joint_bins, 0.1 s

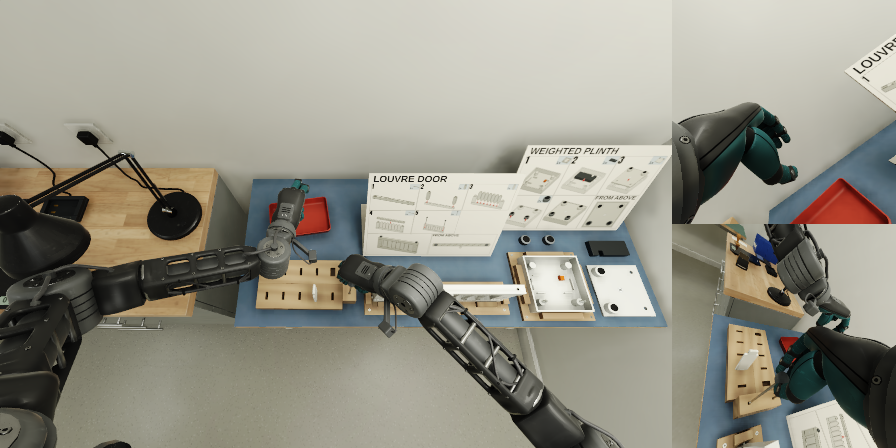R joints 20 31 -57 112 41 -57 -12, 368 18 1018, 1 5 -100, 34 94 5, 14, tips 14 31 124, 22 60 126, 3 59 126, -10 43 56. L joints 26 46 -70 104 -36 -62 100, 548 204 1023, 56 8 -82, -82 -10 -57, 38, tips 15 -20 124, 24 -73 126, 6 -73 125, -10 -40 66. Torso joints 591. Base. Head 16 67. Camera 216 16 1731, 38 10 -92, 27 -96 0

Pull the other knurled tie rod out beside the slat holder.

128 128 128 127 128 129 127 0 128 128 128 128 128 128 128 128 128 128 128 128 128 128 128 128 128 128 128 100 128 128 128 128 128 128 128 128 128 128 128 128 128 128 128 128 128 128
